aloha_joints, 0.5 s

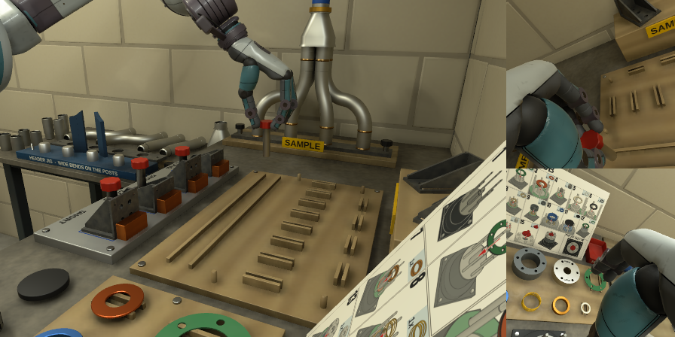R joints 137 57 -69 115 73 -106 68, 691 -276 322, 0 0 -100, 95 -32 0, 119, tips 21 -14 152, 30 130 154, 6 130 155. L joints 0 133 25 108 79 -52 81, 782 384 137, 1 0 -100, -91 -42 -1, 19, tips 21 -36 153, 34 -75 155, 8 -77 154. Torso joints 323. Base. Camera 1091 -311 295, -41 85 -33, 90 44 2
[-0.007, 2.315, 0.440, 1.884, 1.373, -0.901, 1.407, 0.16, 0.021, -0.036, 0.153, 0.034, -0.075, 0.155, 0.008, -0.077, 0.154, 2.384, 0.999, -1.196, 1.999, 1.272, -1.843, 1.194, 1.00, 0.021, -0.014, 0.152, 0.030, 0.130, 0.154, 0.006, 0.130, 0.155, 0.323, 0.000, 0.000, 0.000]

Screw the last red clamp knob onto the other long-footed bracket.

[0.178, 2.307, 0.374, 2.179, 1.370, -1.182, 1.844, 0.04, 0.024, -0.060, 0.145, 0.032, -0.062, 0.150, 0.008, -0.067, 0.150, 2.384, 0.999, -1.197, 2.000, 1.271, -1.843, 1.194, 1.00, 0.021, -0.014, 0.152, 0.030, 0.130, 0.154, 0.006, 0.130, 0.155, 0.323, 0.000, 0.000, 0.000]
